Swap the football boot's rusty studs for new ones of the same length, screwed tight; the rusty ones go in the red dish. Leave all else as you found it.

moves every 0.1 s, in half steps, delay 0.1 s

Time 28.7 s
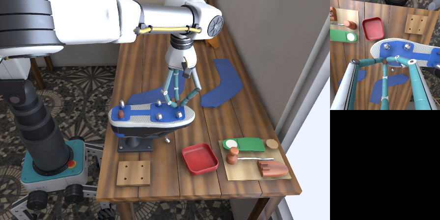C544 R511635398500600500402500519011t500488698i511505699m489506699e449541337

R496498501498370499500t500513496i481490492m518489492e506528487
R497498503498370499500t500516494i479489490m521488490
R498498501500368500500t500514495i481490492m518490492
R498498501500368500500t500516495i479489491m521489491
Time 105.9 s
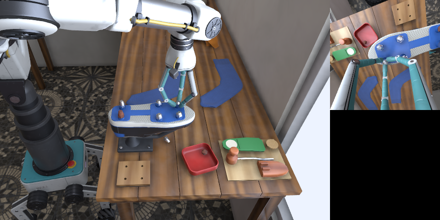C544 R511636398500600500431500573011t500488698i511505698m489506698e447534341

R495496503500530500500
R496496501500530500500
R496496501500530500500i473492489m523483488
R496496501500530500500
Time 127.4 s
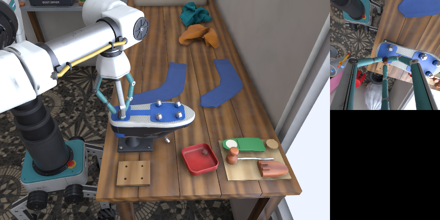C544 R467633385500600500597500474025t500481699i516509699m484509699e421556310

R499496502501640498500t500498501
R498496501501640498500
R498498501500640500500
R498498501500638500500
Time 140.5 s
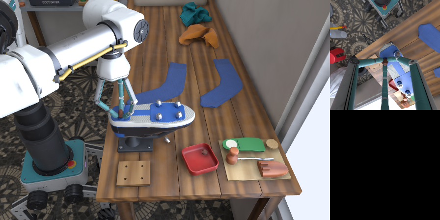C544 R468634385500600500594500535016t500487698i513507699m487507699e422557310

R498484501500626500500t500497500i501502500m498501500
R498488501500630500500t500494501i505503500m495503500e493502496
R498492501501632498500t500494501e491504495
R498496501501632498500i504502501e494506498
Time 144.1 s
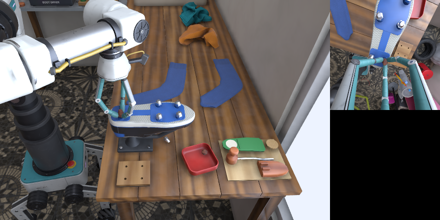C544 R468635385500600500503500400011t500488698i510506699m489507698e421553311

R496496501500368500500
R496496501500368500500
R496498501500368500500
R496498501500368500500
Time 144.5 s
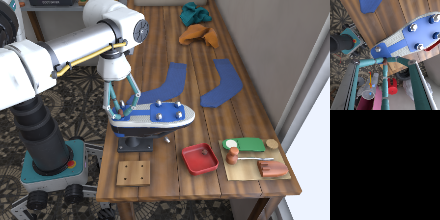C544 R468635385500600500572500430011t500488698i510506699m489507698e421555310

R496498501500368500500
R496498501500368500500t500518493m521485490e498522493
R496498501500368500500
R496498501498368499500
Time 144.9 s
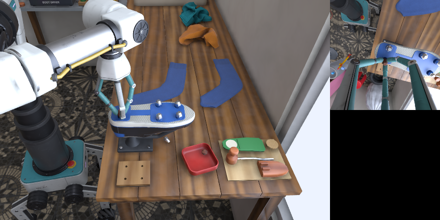C544 R468635385500600500600500490011t500488698i510507699m489507698e421556310

R496496501498374499500
R496498501498410501500
R498498501499452502500
hold
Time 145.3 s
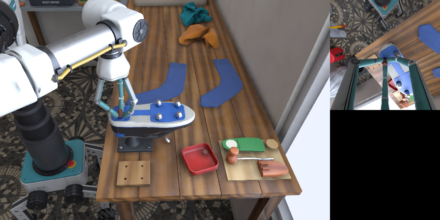C544 R468635385500600500584500554011t500488698i510506699m489507698e422557310

hold
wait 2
R496494501
R496492501
hold
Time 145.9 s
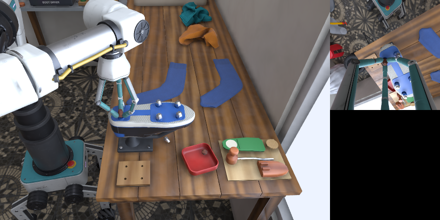C544 R468634385500600500583500556011t500488698i510506699m489507698e421557310

R498494501
hold
R499496502
hold
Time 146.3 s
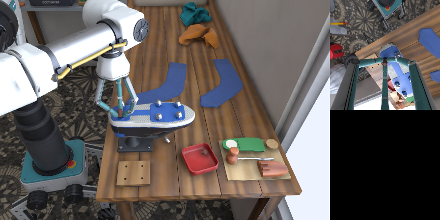C544 R468634385500600500583500556011t500488698i510506699m489507698e421557310

hold
R502484499501520498500e495514495
R511474497501544498500e494512492
R526474488503578497500
R540484482505604495500
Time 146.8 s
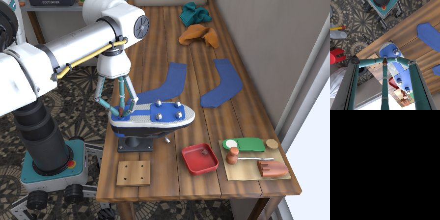C544 R469631384500600500591499542011t500488698i510506699m489507698e421558309

R550492476508622494500
R555494471510628494500
R556496470510630494500
R557498472512630495500
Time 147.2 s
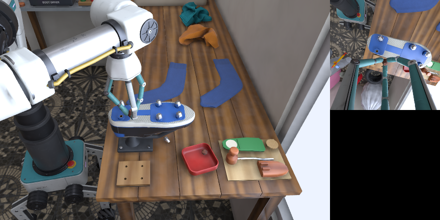C544 R478630380504600503597497474011t500488698i510506699m489507698e420559308

R557500472514630495500e494522492
R555502473518630496500
R553504473519628497500
R552504475521628499500
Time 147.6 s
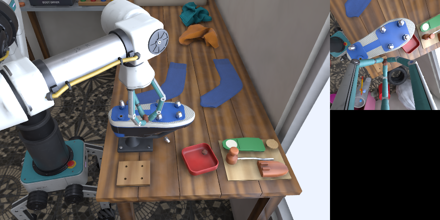C544 R488631375510599507552500414011t500488698i510506699m489507698e419561307

R552506477523628500500
R551510479524630502500
R551512481526628503500
R549512480528628503500e501514498
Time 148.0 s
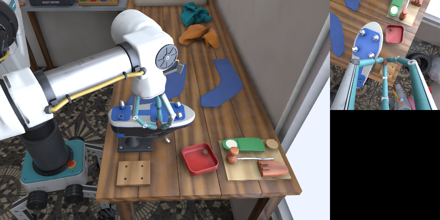C544 R498632371516598510479513403011t500488698i510506699m489507698e418562307

R548514484529628506500e502512499
R547518486531628506500e504512499
R549520488533626507500e508506502
R548524490533626507500e508504502
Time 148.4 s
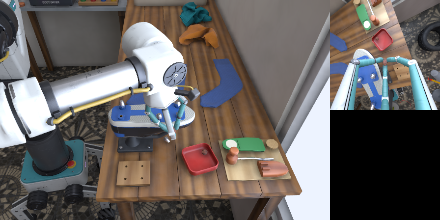C544 R507635368521597514419525447011t500488698i510506699m489507698e419563307

R547526494537626510500e513502506
R547530496539624510500
R546534500540624513500
R545536504542624513500
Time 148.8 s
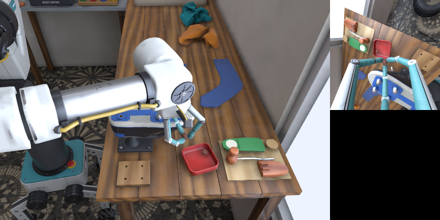C544 R517641367527595517407522529011t500488698i510506699m489507698e421562308

R546544506544624514500
R545550510544622514500e531496517
R542558512543618516500e535500518
R536564512543610516500
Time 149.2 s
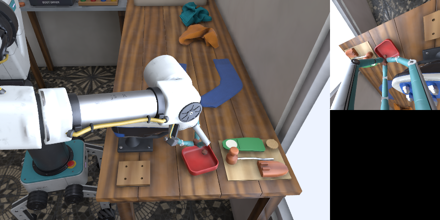C544 R524648368532593519442503581011t500488698i510506699m489507698e425560310

R526564511536590514500
R514560508526566511500
R507540506515540506500
hold
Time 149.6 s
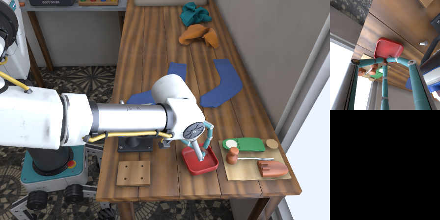C544 R529659370534592521489482598011t500488698i510506699m489507698e431560314

hold
hold
hold
R494512500
R492528498
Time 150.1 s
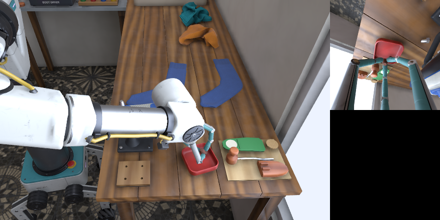C544 R530661370535591521494480598011t500488698i510506699m489507698e432559315

R490542497
R494544498502500501500
R496540501
R498534501t500513496i483489492m517488493
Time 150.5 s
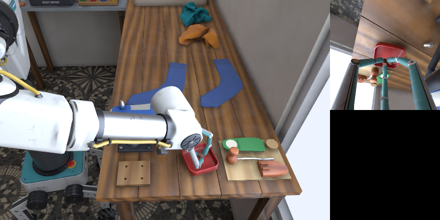C544 R529667369535591521494480598011t500488698i510506699m489507698e433561315

R498522501t500505499i494496498m506496498
Rt500499500i501500500m499500500
Ri501501500m499501500
Rt500499500i501501500m499501500
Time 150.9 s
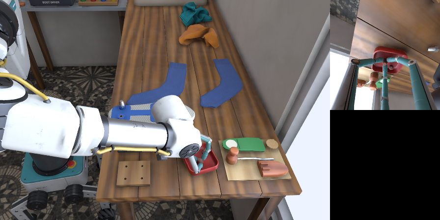C544 R529672369534591522494479598014t500486699i511506699m488507699e435563315

Rt500498500i501501500m498501500
Ri502501500
hold
Rt500498500i503502500m499501500
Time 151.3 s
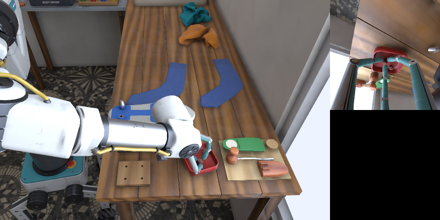C544 R529672369534591522494479598019t500484699i513508699m486509699e435563315

Rt500498500i503501500m498501500
Rt500498500
hold
hold
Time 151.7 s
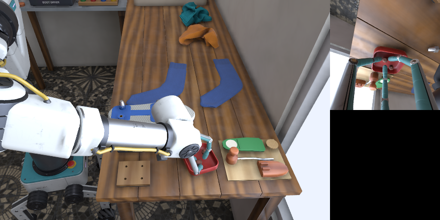C544 R529672369534591522494479598024t500482699i516509699m484510699e435563315

hold
hold
R497474503
R497450503t500499500
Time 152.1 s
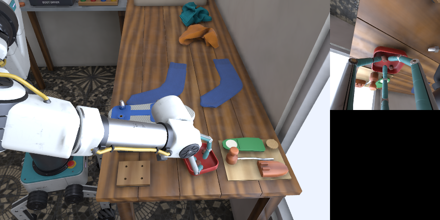C544 R529672369534591522494479598025t500481699i516509699m484510699e435563315

R497428503t500499501
R496422501e476494487
R496442501e482502489
Re489502493
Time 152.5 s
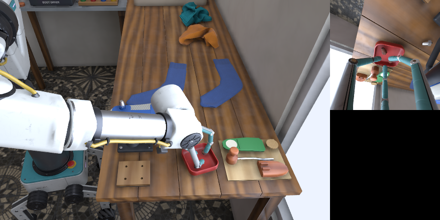C544 R529661369535591522494479598025t500480700i516509699m484510699e431560314

hold
hold
hold
hold
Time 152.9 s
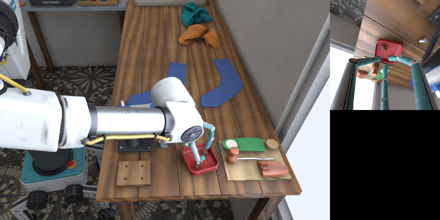C544 R529659369535591522494479598025t500480700i516509699m484510699e430560313

hold
R492498498499502502500
R488498492503504505500
R481500485506508508500e486506490
R475502479508510510500e482504489
R469502475511512511500e480504488
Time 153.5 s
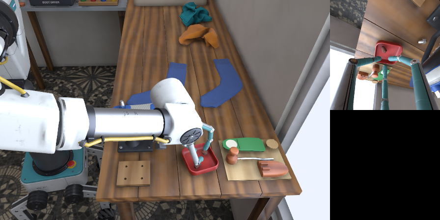C544 R527660368533592522497478597025t500480700i516509699m484510699e429560313

R462504473515514514500e473506484
R456504471518518517500e468510481
R452504472521520520500e468512481
R449504474525522521500e466514480
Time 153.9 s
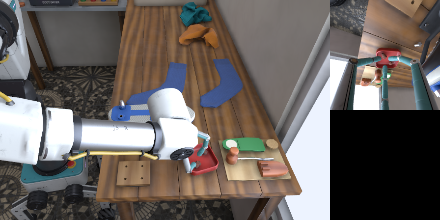C544 R520661363527592528508469595025t500480700i516509699m484510699e423561309

R449504476529522522500e464516480
R447504481533522523500e462522479
R448502486537524525500e462526479
R450500493541524524500e462532479
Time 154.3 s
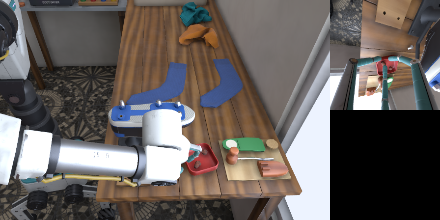C544 R513662360520590539523457587025t500480700i516509699m484510699e418562307

R453498498544526522500e462538479
R457498505548526523500e464546480
R464496511550524522500e471546484
R471494515552524520500e473554484
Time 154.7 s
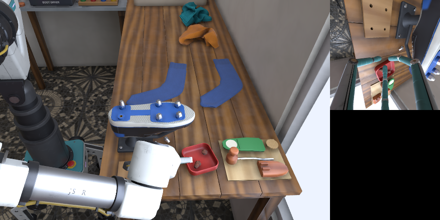C544 R505661360516580558542441569025t500480700i516509699m484510699e411567304

R479490517554524517500
R487488517554524515500
R493488517554522515500
R504488516553522512500
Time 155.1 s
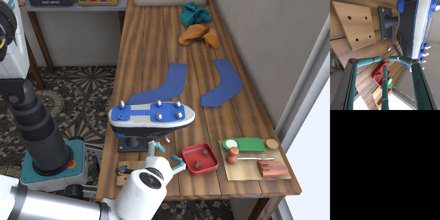C544 R501659365518557580559428538025t500480700i516509699m484510699e407574301

R509488513551522510500
R511488511549522509500
R516488509545520508500
R519490505542520507500
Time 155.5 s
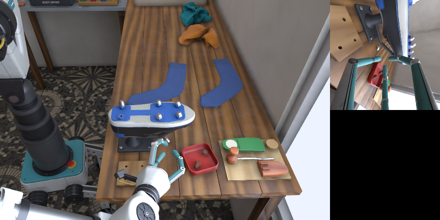C544 R503655367526533591566426508025t500480700i516509699m484510699e408582301

R522492504538518506500
R522492502536518506500e507552506
R523494500532518505500e511542505
R523494498528516503500e521522506
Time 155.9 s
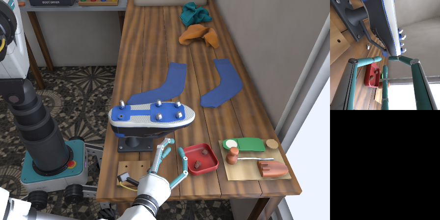C544 R507653368534515593569428487025t500480700i516509699m484510699e408588302

R522494496522514502500
R520496495520512503500
R521498493518512503500
R518498495514510502500
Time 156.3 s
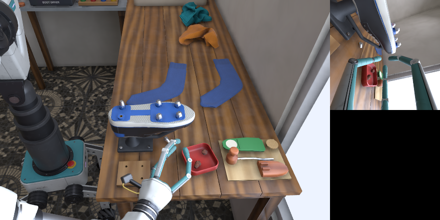C544 R511652367541503591568433472025t500480700i516509699m484510699e410591302

R509498496510508501500
R504498499
hold
hold
